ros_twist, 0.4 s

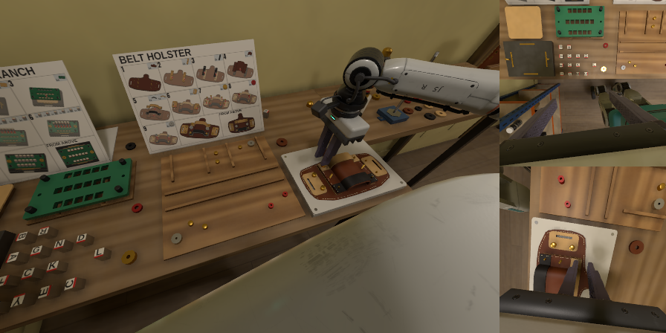R 376 -388 51, 0 0 -100, 99 -13 0, 23. L 300 310 314, 0 0 -100, 0 -100 0, 128. Base. Head -25 52. Camera 138 -32 474, 56 -26 -79, -43 -90 0

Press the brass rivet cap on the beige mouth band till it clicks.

right_twist: {linear: {x: 0.000, y: 0.001, z: -0.020}, angular: {x: 0.00, y: 0.00, z: 0.00}}
right_gripper: {position: 0.023}
left_twist: {linear: {x: 0.000, y: 0.000, z: 0.000}, angular: {x: 0.00, y: 0.00, z: 0.00}}
left_gripper: {position: 0.128}
cmd_vel: {linear: {x: 0.000, y: 0.000}, angular: {z: 0.000}}
head: {pan: 0.00, tilt: 0.00}
